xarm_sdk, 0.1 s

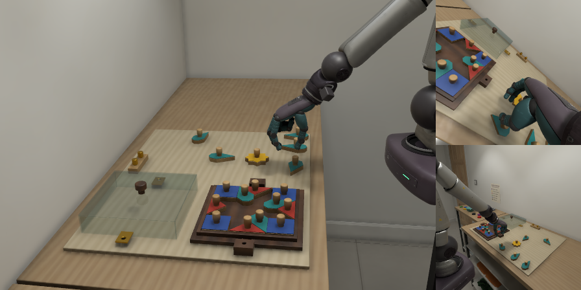R 427 -41 104, 1 0 -100, 98 -22 1, 32, tips 15 23 124, 23 70 125, 6 71 125, -10 40 66, -22 40 59. Base. Camera 684 1126 626, -6 -92 -40, -100 8 -4
arm.set_servo_cartesian([426.5, -41.0, 104.4, 179.3, 0.1, 77.4])
arm.set_gripper_position(288)
arm.move_thumb(15.3, 23.1, 124.2)
arm.move_index(23.4, 70.5, 125.2)
arm.move_middle(6.2, 70.7, 125.5)
arm.move_ring(-9.6, 40.3, 65.9)
arm.move_little(-21.6, 39.5, 59.4)
base.move(0.0, 0.0, 0.0)

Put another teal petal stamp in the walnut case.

arm.set_servo_cartesian([416.2, -74.1, 104.6, 179.5, 0.3, 78.9])
arm.set_gripper_position(287)
arm.move_thumb(15.4, 23.2, 124.2)
arm.move_index(23.3, 70.4, 125.2)
arm.move_middle(6.1, 71.2, 125.5)
arm.move_ring(-9.6, 40.4, 65.3)
arm.move_little(-21.3, 39.5, 58.9)
base.move(-0.1, 0.0, 0.0)
